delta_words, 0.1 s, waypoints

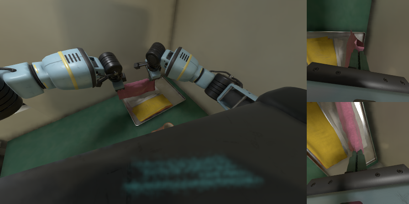R -18 438 496, -14 94 30, -38 -33 86, 2. L -197 438 420, -14 94 32, -37 -35 86, 2. Base. Camera 609, 0 81 58, 100 0 0

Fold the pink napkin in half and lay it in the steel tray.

R left 4 down 8 away 61 tipaway 4 ccw 3 tipleft 1 open 1 L right 2 down 8 away 47 tipaway 3 ccw 3 tipleft 1 open 2 B500500500
